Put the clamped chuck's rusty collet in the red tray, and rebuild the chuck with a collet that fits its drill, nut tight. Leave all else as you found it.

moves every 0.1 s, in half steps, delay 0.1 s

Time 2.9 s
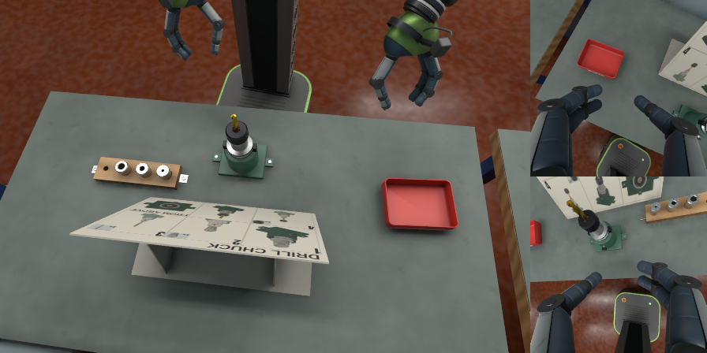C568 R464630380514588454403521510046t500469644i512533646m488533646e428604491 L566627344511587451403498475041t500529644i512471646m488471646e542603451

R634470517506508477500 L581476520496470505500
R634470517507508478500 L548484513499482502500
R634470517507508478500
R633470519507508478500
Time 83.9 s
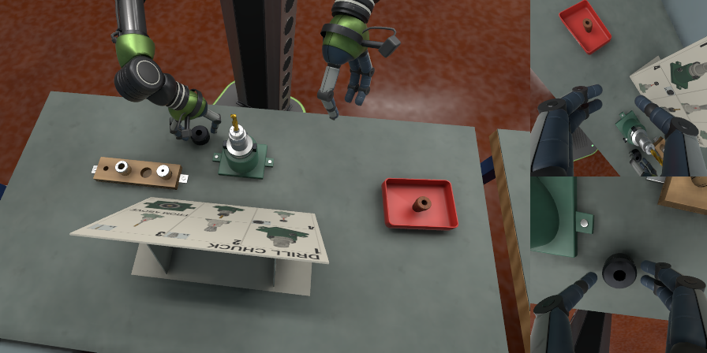C568 R450683359500600500401500485060t500461645i512538646m488538646e422593435 L534622337512590457430477433045t500532645i512470646m488470646e496600444

hold
hold
R500500503
hold
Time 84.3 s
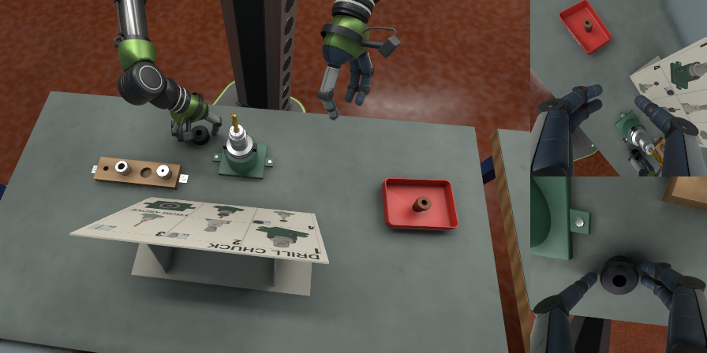C568 R450685359500600500401500485060t500461645i512538646m488538646e422593434 L534622337512590457430477433045t500532645i512470646m488470646e496600444

hold
hold
Rt500508500i500492500m500492500
Rt500512500i500488500m500488500
Rt500508500i500492500m500492500
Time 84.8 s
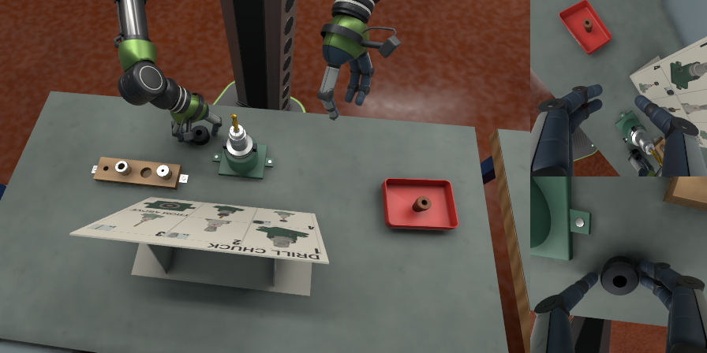C568 R451686359500600500401500485054t500464646i512535647m488536646e422593434 L534622337512590457430478433045t500532645i512470646m488470646e496600444

Rt500508498i500494499m500494499
Rt500517495i500487497m500488497
Rt500527490i500479494m500479494
R499488502t500528489i500477493m500478493
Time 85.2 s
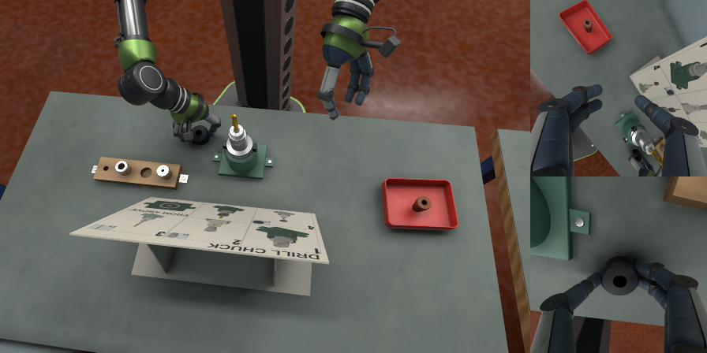C568 R451686359500600500401500485042t500471645i512530646m488530646e422593434 L534622337512590457430477433045t500532645i512470646m488470646e496600444

R499472502t500528489i500475493m500476493
R503448500491498498500
R511426499479498494500
R522404495467498490500i500475492
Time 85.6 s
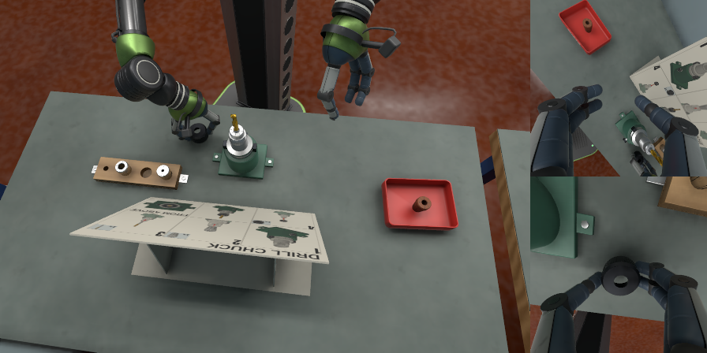C568 R451681359501600497401500485040t500472644i512530646m488530646e421594436 L534622337512590457430478433045t500532645i512470646m488470646e496600444

R531388489460498486500
R539378483460498486500
R546374478464496487500
R552372472475496490500
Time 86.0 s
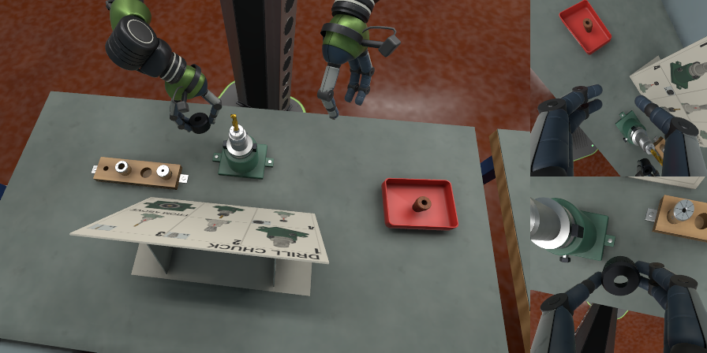C568 R456662356508597476402504483040t500472644i512530646m488530646e420600450 L534622337512590457430477433045t500532645i512470646m488470646e496600444

R556372468488496493500
R560374466501496498500
R563376463515496504500
R568380459527496508500
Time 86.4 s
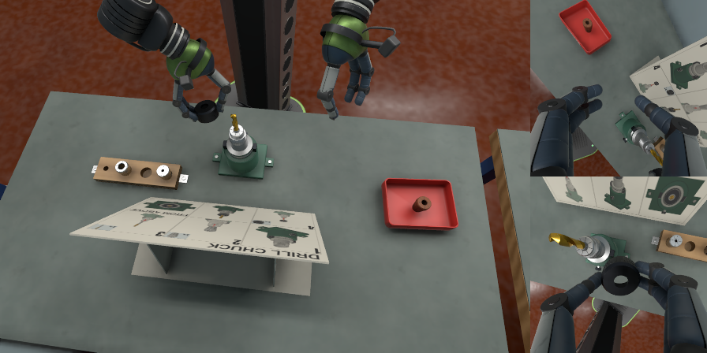C568 R466642350511595470402506480040t500472644i512530646m488530646e422599449 L534622337512590457430478433045t500532645i512470646m488470646e496600444

R573388456536496513500
R568416459539498515500
R557460466536498516500
R537496479527498511500
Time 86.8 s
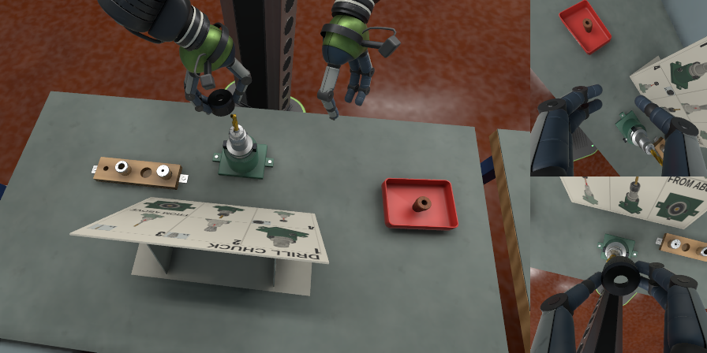C568 R477626343505599489402503479040t500472644i512530646m488530646e430589429 L534622337512590457430478433045t500532645i512470646m488470646e496600444

R520512490517498508500
R506510499509500505500
R500504503
hold
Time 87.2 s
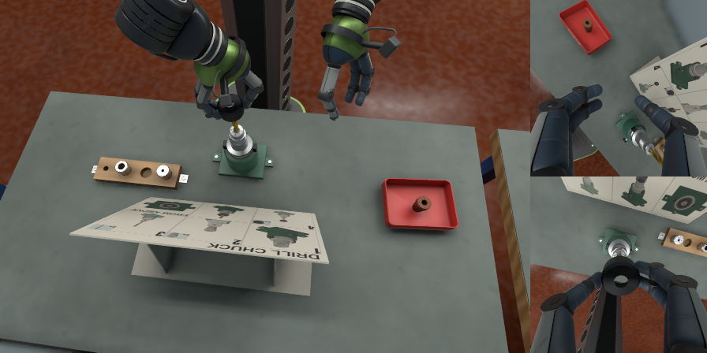C568 R481627341500600500402500479040t500472644i512530646m488530646e435580419 L534622337512590457430478433045t500532645i512470646m488470646e496600444

hold
hold
R502510504498494499500
R502524504498488499500
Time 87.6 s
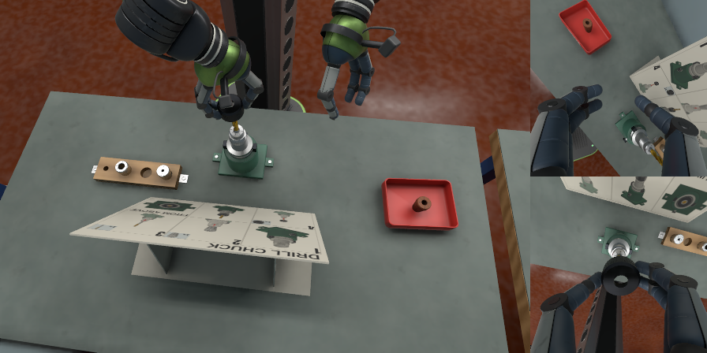C568 R481627341500600500402500479040t500472644i512530646m488530646e436580419 L534622337512590457430477433045t500532645i512470646m488470646e496600444

R501536506500482500500
R499542504500480500500
R499544504500478500500t500526491m500475493
R500546503500476500500
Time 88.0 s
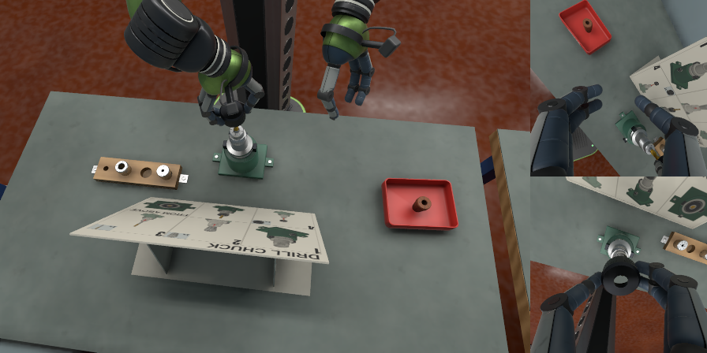C568 R481634341500600500405500470040t500472644i512530646m488530646e436579418 L534622337512590457430477433045t500532645i512470646m488470646e496600444

R500546503500476500500
R500546503500476500500
R499544504498476499500
R499544504498476499500
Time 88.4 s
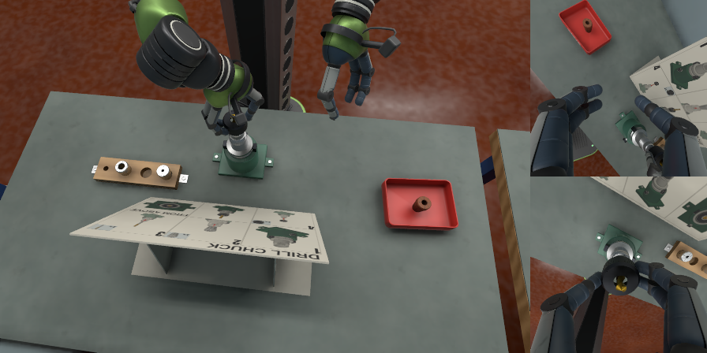C568 R481642341500600500410500457040t500472644i512530646m488529646e437576415 L534622337512590457430477433045t500532645i512470646m488470646e496600444

R498538503498480499500
R499530502500486500500
R499524504
R500518503
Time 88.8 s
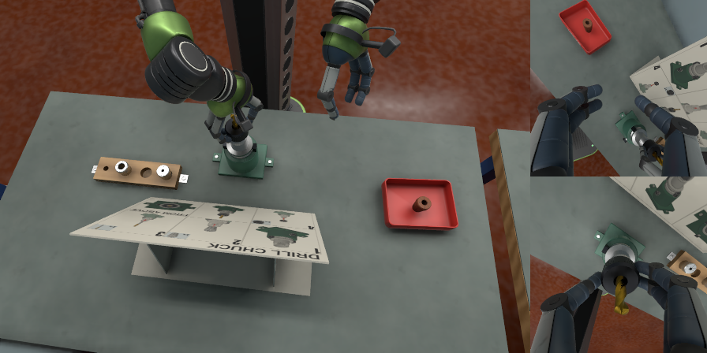C568 R481648341500600500415500447040t500472644i512530646m488529646e438572411 L534622337512590457430477433045t500532645i512470646m488470646e496600444

R499512504
R500504503
hold
hold
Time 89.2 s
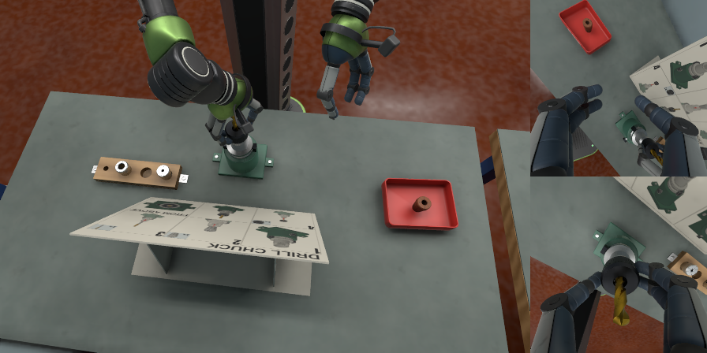C568 R481650341500600500415500447040t500472644i512529646m488529646e439571410 L534622337512590457430477433045t500532645i512470646m488470646e496600444

hold
R502502501498536499500
R500502500498576499500
R500502500498612499500
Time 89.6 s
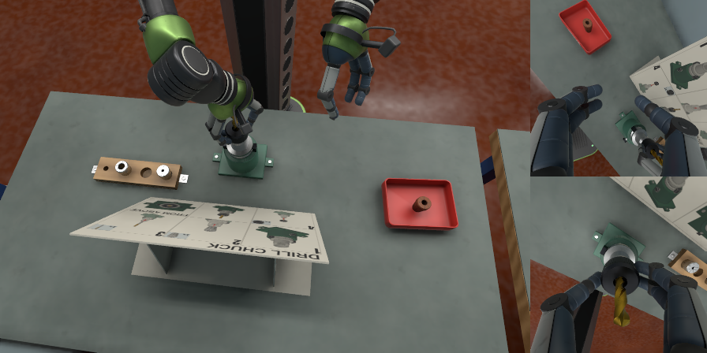C568 R481650341499600500411499455040t500472644i512529646m488529646e439571411 L534622337512590457430477433045t500532645i512470646m488470646e496600444

R500502500498628499500
R500502500500636497500
R500502500500640497500
R499502502500638497500
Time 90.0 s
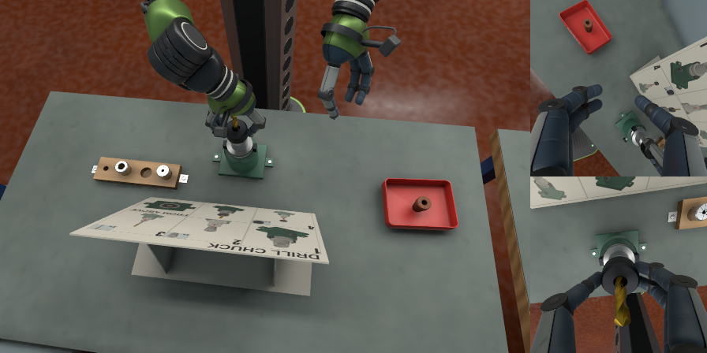C568 R481650341499600501403498524040t500472644i512529646m488529646e435584424 L534622337512590457430477433045t500532645i512470646m488470646e496600444

R499502502497632498500
R500502500497596498500
R500502500496556499500
hold
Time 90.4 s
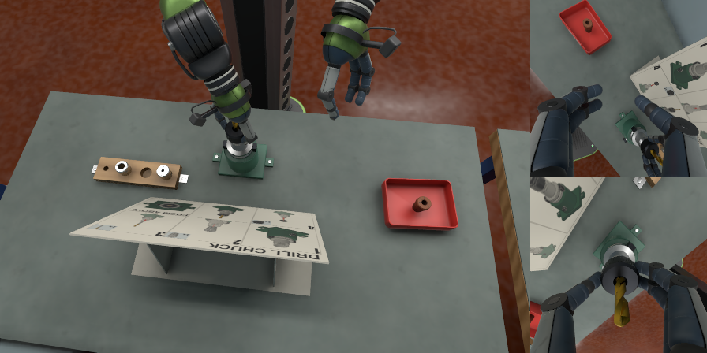C568 R481650340500600501438499579040t500472644i512529646m488529646e435590432 L534622337512590457430477433045t500532645i512470646m488470646e496600443

hold
R500502503498502499500
hold
hold
